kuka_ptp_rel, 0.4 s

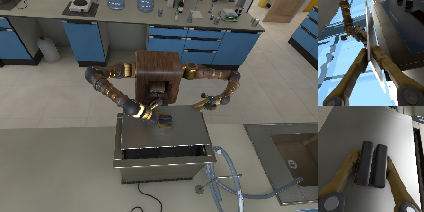R joints 127 28 66 79 -14 -56 122, 513 -3 403, -1 81 -59, 100 1 0, 43. L joints 94 85 95 126 -5 -31 11, 404 183 377, 30 -95 0, 1 0 -100, 5. Torso joints 418. Camera 931 -139 1080, -60 13 -79, 8 99 10

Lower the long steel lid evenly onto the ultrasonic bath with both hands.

R: PTP_REL {A1 0.23, A2 0.08, A3 -0.31, A4 0.38, A5 0.00, A6 0.64, A7 0.32}
R: GRIP(33.5)
L: PTP_REL {A1 -0.10, A2 -0.12, A3 -0.05, A4 -0.12, A5 0.07, A6 0.02, A7 -0.20}
L: GRIP(0.0)
